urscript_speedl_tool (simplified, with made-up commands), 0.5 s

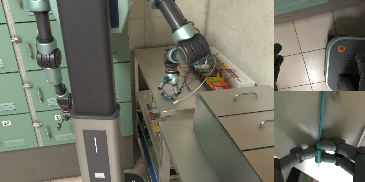R 145 759 1268, -4 100 -5, 82 1 -57, 5, tips 0 -13 130, 12 8 131, -12 9 131. L -431 1033 1396, -2 99 15, 99 3 -10, 126, tips 0 75 145, 12 -74 147, -12 -74 147. Base. Camera 1641, -1 49 87, 100 3 0

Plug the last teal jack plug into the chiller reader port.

right: speedl(in_tool([0.000, 0.000, -0.013, 0.00, 0.00, 0.00]), a=5)
right: rq_move(255)
right: set_thumb([0.000, 0.007, -0.004])
right: set_index([0.000, -0.004, -0.003])
right: set_middle([0.000, -0.003, -0.001])
left: speedl(in_tool([0.000, 0.000, 0.000, 0.00, 0.00, 0.00]), a=5)
left: rq_move(0)
left: set_thumb([0.000, 0.000, 0.000])
left: set_index([0.000, 0.000, 0.000])
left: set_middle([0.000, 0.000, 0.000])
set_base([0.000, 0.000, 0.000])
